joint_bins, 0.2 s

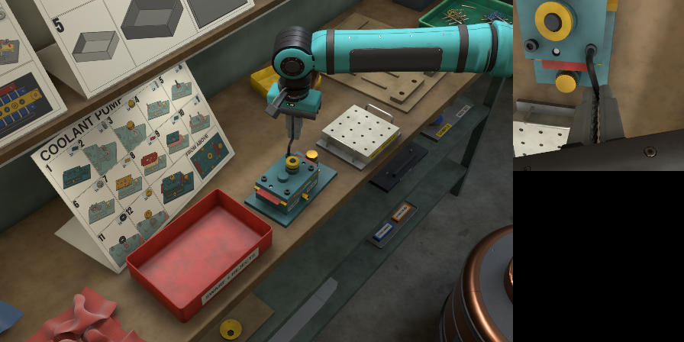R joints -18 17 79 -3 86 104, 785 224 109, -2 -5 -100, 100 8 -3, 5. Camera 455 1112 961, 30 -63 -72, -90 -43 -1

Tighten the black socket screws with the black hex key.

128 128 128 128 128 128 0
